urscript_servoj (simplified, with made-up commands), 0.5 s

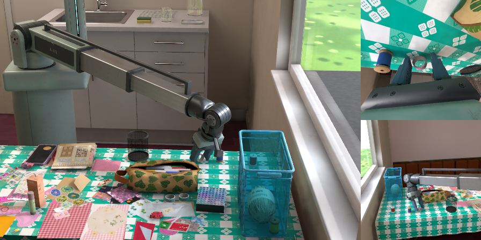R joints -44 84 247 246 9 -110 -160, 664 646 22, -42 -20 -88, 43 -90 0, 45. Camera 2239 443 828, -92 8 -39, 8 100 0
servoj([-0.7738, 1.4627, 0.247, 0.246, 0.1638, -1.9223, -2.7873])
rq_move(133)

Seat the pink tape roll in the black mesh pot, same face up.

servoj([-0.7752, 1.4627, 0.247, 0.246, 0.1648, -1.9225, -2.7856])
rq_move(149)
